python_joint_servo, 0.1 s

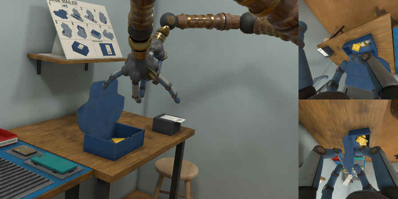R joints 41 97 -96 90 105 -57 -80, 815 -101 1105, 21 42 -88, -60 77 22, 60, tips 0 -40 179, 39 0 179, 0 40 179, -40 0 179. L joints 55 107 -107 118 106 -39 -19, 648 145 1063, 17 -45 -88, -26 84 -48, 10, tips 0 15 179, 140 0 161, 0 -15 179, -141 0 161. Torso joints 373. Base. Camera 54 1140 1309, 47 -85 -21, -86 -50 11
right.servo_j([0.710, 1.685, -1.677, 1.564, 1.831, -0.990, -1.395])
right.gripper.move(0.060)
right.move_thumb(0.000, -0.040, 0.179)
right.move_index(0.039, 0.000, 0.179)
right.move_middle(0.000, 0.040, 0.179)
right.move_ring(-0.040, 0.000, 0.179)
left.servo_j([0.968, 1.869, -1.872, 2.059, 1.843, -0.685, -0.333])
left.gripper.move(0.010)
left.move_thumb(0.000, 0.015, 0.179)
left.move_index(0.140, 0.000, 0.161)
left.move_middle(0.000, -0.015, 0.179)
left.move_ring(-0.141, 0.000, 0.161)
torso.move(0.373)
base.move(0.000, 0.000, 0.000)

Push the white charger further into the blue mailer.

right.move_thumb(0.000, -0.040, 0.178)
left.servo_j([0.924, 1.870, -1.896, 2.044, 1.863, -0.653, -0.180])
left.move_thumb(0.000, 0.015, 0.178)
left.move_index(0.140, 0.000, 0.160)
left.move_middle(0.000, -0.014, 0.179)
left.move_ring(-0.140, 0.000, 0.161)
